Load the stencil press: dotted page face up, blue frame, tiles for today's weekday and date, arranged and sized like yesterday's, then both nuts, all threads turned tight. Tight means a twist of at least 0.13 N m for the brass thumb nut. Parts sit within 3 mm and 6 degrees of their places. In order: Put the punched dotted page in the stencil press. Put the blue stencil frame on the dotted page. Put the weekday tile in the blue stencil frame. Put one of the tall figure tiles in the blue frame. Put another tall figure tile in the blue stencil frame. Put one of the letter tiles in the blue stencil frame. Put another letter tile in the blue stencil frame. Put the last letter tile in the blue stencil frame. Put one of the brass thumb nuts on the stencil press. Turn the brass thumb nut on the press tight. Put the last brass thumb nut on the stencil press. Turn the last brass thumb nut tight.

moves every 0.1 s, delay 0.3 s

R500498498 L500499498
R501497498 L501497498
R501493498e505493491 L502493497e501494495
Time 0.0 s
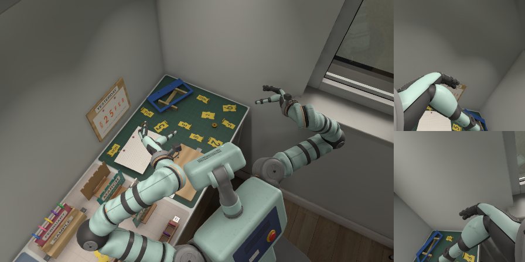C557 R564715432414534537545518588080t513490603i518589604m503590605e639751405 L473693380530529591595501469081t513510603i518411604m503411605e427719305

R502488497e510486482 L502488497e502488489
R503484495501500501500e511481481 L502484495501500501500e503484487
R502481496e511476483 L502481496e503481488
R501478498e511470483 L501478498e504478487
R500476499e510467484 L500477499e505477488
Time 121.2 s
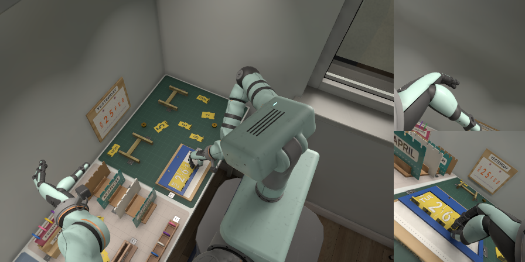C557 R499790395485598484412494547000t513531604i520544605m505544605e552707446 L425652327502528596600501497081t513510603i518411604m503411605e461668217

Rt500497500i500504500m500503500
Ri500505500m500505500
Rt500499500
Ri500503500m500503500
hold
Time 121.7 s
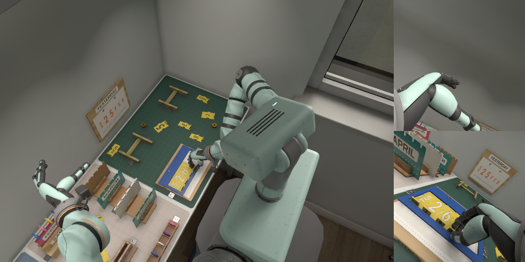C557 R499790395485598484412494547006t513529604i520547605m505547605e552706446 L425652327502528596600501497081t513510603i518411604m503411605e461668217

R501498500
R501497500m500501500
R501495500
R501493501
R500489507501501499500
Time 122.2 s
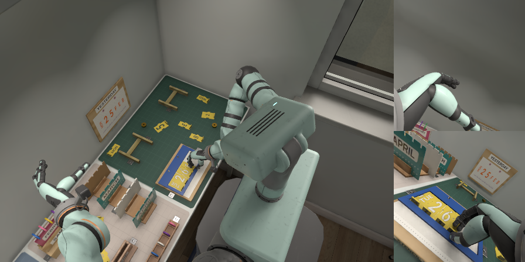C557 R499790395485598484412494547011t513527604i520552605m505551605e552706446 L425652327502528596600501497081t513510603i518411604m503411605e461668217

R499485515502500499500
R498486528502500498500e508472506
R497490539503500497500e510468506
R496493548504500496500e512471504
R496496553505500496500e511474503
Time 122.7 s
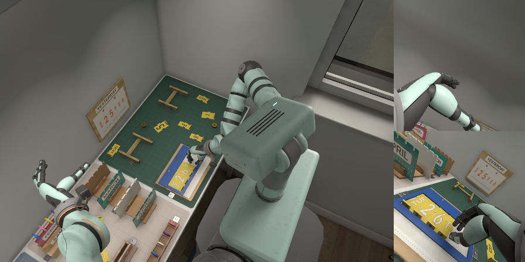C557 R499785400486598486412494547012t513527604i520552605m505552605e553701448 L425652327502528596600501497081t513510603i518411604m503411605e461668217

R496498555505500496500e507479501
R495499554505500496500
R495500553505500496500
R496502550505500496500
R497505540504500497500
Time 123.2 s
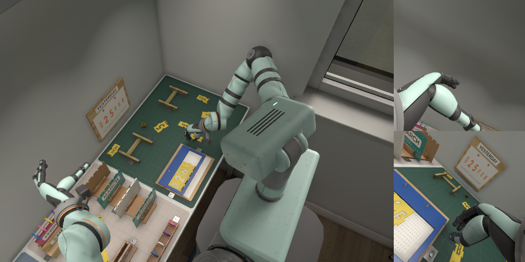C557 R497783425493599493411497546012t513527604i520552605m505552605e559686450 L425652327502528596600501497081t513510603i518411604m503411605e461668217

R498507529503500498500e490501499
R499506516e491502499
R500504506501501499500e497504500
Re499503500
hold
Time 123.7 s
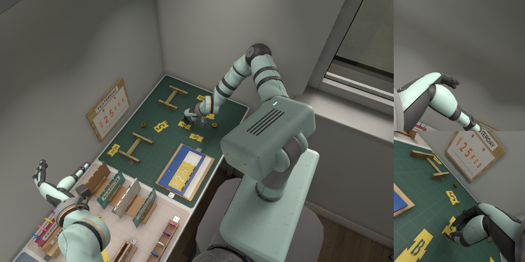C557 R494786450499600500411499546012t513527604i520552605m505552605e558683450 L425652327502528596600501497081t513510603i518411604m503411605e461668217

hold
hold
R501503500
R501507499
R500510499499500501500
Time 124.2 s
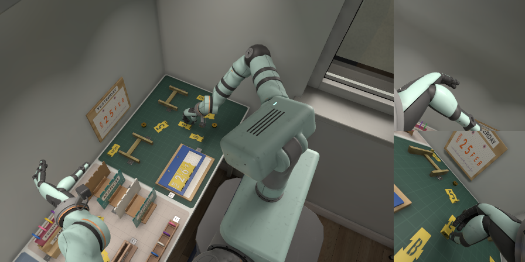C557 R494787452500600500411500546012t513527604i520552605m505552605e558684450 L425652327502528596600501497081t513510603i518411604m503411605e461668217

R500512499
R501510499
R501505499
hold
hold
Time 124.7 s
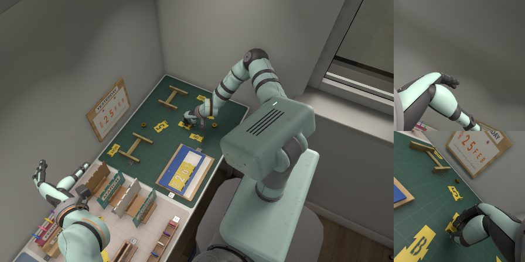C557 R494792452500600499411500546012t513527604i520552605m505552605e557688450 L425652327502528596600501497081t513510603i518411604m503411605e461668217

Rt500502500i500498500m500497500
Rt500504500i500495500m500495500
Rt500504500m500495500
Rt500504500i500495500m500495500
Rt500504500i500495500m500495500
Rt500504500i500495500m500495500
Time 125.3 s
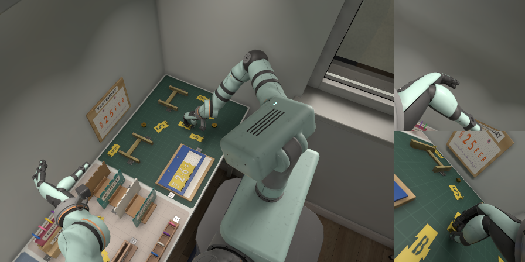C557 R494794451499600499411500546006t513530604i520549605m505549605e557690450 L425652327502528596600501497081t513510603i518411604m503411605e461668217

Rt500501499i500499499m500499499
Rt501506498i499498499m500498498
Rt501509496i499497498m500497497
R501498500t501508497m500497498
R501496500m500496498
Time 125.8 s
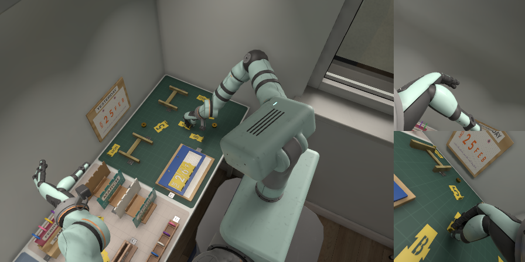C557 R494794451499600500411500546000t513532605i520544606m505544606e557690450 L425652327502528596600501497081t513510603i518411604m503411605e461668217

R500491499
R500487499i499496499
R501484499e500487500
R501483499e501486500
R501486500e502489500
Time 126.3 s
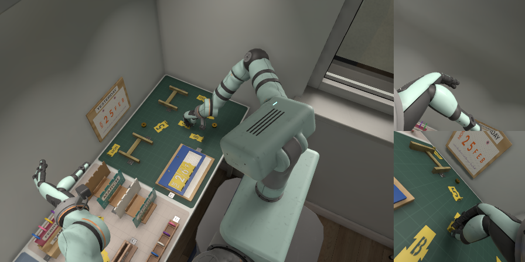C557 R494792452499600500411500546000t513533604i520545605m506545605e557688450 L425652327502528596600501497081t513510603i518411604m503411605e461668217

R501491500e501494500
R501495499e500497500
Re499498500
hold
hold
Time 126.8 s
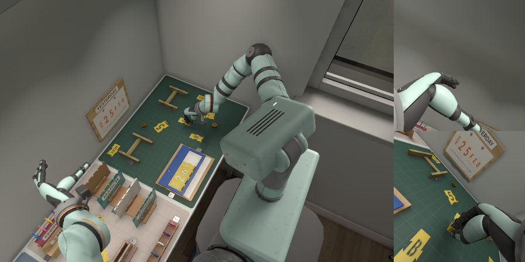C557 R494785451499600500411500546000t513533604i520545606m506544605e558683450 L425652327502528596600501497081t513510603i518411604m503411605e461668217

R502496496
R503494491
R504492482
R506492473
R508493463
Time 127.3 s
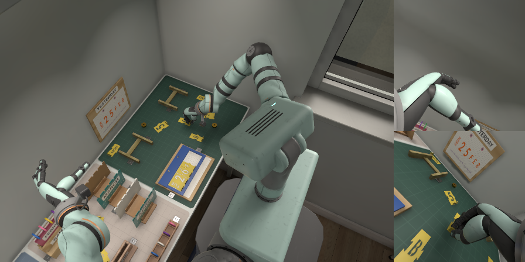C557 R494784450499600500411500546000t513533604i520545606m506544605e559682450 L425652327502528596600501497081t513510603i518411604m503411605e460669217

R509495456499500501500e498504500
R510497454e495507500
R511499452499500501500e490513499
R511501452e487517499
R510502454e485521498
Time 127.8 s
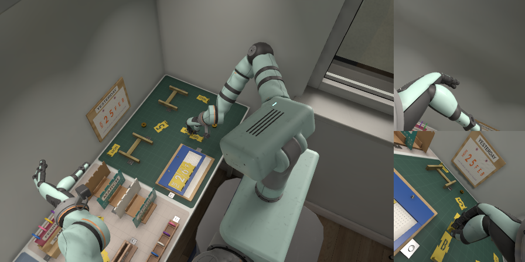C557 R498781432499600499412499547000t513533604i520545606m506544605e560682450 L425652327502528596600501497081t513510603i518411604m503411605e461669217

R507505459499500501500e483523497
R506508466
R504509476
R502508485
R501506493
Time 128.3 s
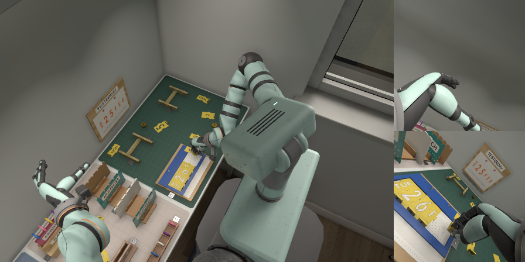C557 R503783407497600498412498547000t513533604i520545606m506544605e552692449 L425652327502528596600501497081t513510603i518411604m503411605e461668217

R500503498
hold
hold
hold
R499499498500499498500i499496498m499497499
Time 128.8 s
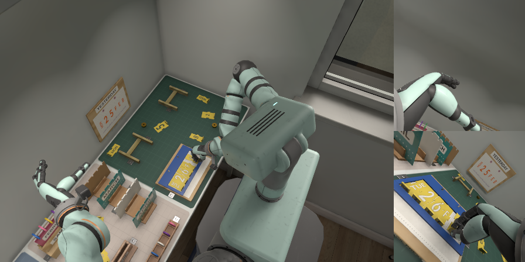C557 R503787401497600498412498547000t513533604i520545606m506544605e548700447 L425652327502528596600501497081t513510603i518411604m503411605e461668217

R497500496500498496500
R497501497500499496500
R497502499
R498502499
R500502500500499500500
R501502500501499502500
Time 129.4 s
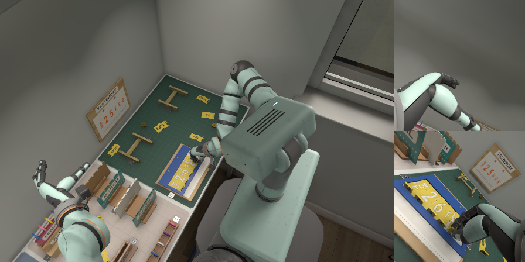C557 R502788400502600498411502546000t513533604i520545605m505545605e545699446 L425652327502528596600501497081t513510603i518411604m503411605e461668217

R502501500502499504500
R502501499502499504500
R502501499502500503500
R502500499
Re498499500
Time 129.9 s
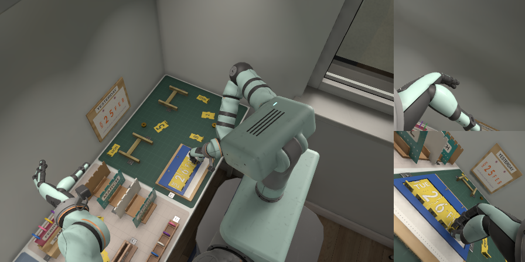C557 R501790400499600499410500544000t513533604i520545605m505545605e545701446 L425652327502528596600501497081t513510603i518411604m503411605e461668217

R502499499
hold
hold
hold
Rt500504499i500498499m500498499
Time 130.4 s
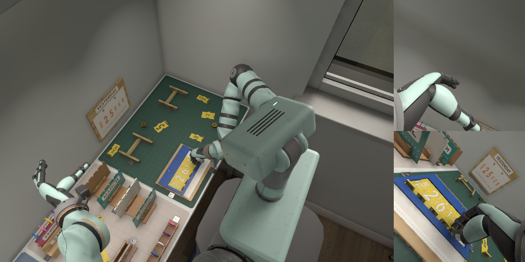C557 R502790400497600501410497544000t513533604i520545605m505545605e545703445 L425652327502528596600501497081t513510603i518411604m503411605e461668217

Rt500499500i500499500m500499500
R501498500i500501500m500501500
Rt500498500i500502500m500502500
Rt500498500i500503500m500503500
Rt500497500i500503500m500503500
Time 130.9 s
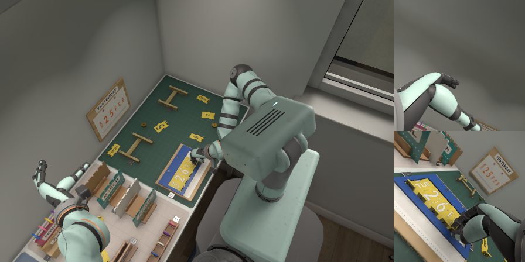C557 R502790400497600501410497544001t513532604i520545605m505545605e545703445 L425652327502528596600501497081t513510603i518411604m503411605e461668217

Ri500504500m500505500
Ri500504500
Rt500499500
Rt500499500
hold
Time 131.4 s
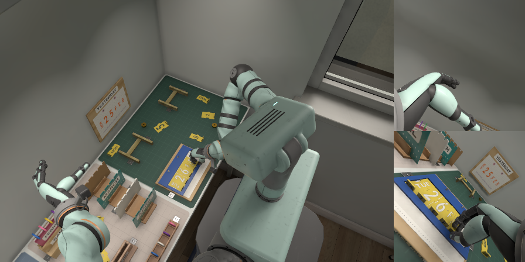C557 R502790400497600501410497544008t513528604i520549605m505550605e546703445 L425652327502528596600501497081t513510603i518411604m503411605e461668217

R501498500
R501497500
R501495500
R501492502
R502488506
R504486515
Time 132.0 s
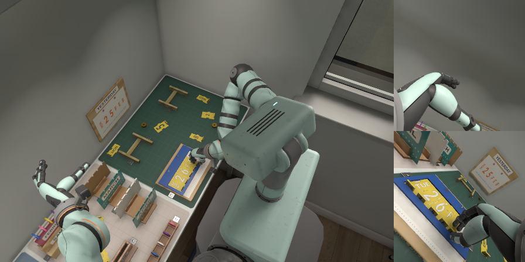C557 R502789400497600501410497544011t513528604i520552605m505551605e546703446 L425652327502528596600501497081t513510603i518411604m503411605e461668217

R506487525e517474508
R507490534500499499500e521471507
R509494542e527472506
R509499545500499499500
R509503543500499499500
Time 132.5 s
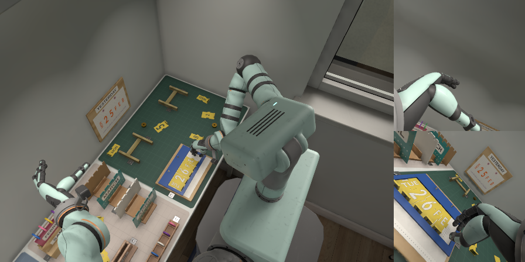C557 R504784409497600501410497544011t513527604i520552605m505551605e551694448 L425652327502528596600501497081t513510603i518411604m503411605e461668217

R508505537500499499500
R506507527500500499500
R504506517500500499500
R502504508
R501502502
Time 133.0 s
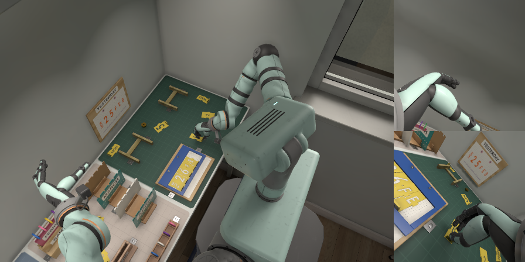C557 R508785431499600500409499542011t513527604i520552605m505551605e565684450 L425652327502528596600501497081t513510603i518411604m503411605e461668217

hold
hold
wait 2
R501503499e494501500
R500507498500501500500
R500510498
